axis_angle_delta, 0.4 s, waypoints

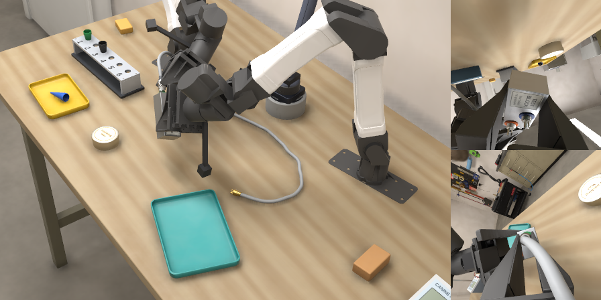R 280 -140 152, 90 31 -30, 1 -71 -71, 16. L 330 -71 82, 0 -87 -49, 86 -24 44, 45. Camera 1099 814 1013, -56 -52 -65, -68 73 1

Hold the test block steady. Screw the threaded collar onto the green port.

right position: 0.4 0.4 -0.6; rotation: 0.52 0.63 -0.58 10.8; gripper: 1.4
left position: 0.0 0.2 -0.3; rotation: 0.80 0.47 0.36 1.0; gripper: 3.5
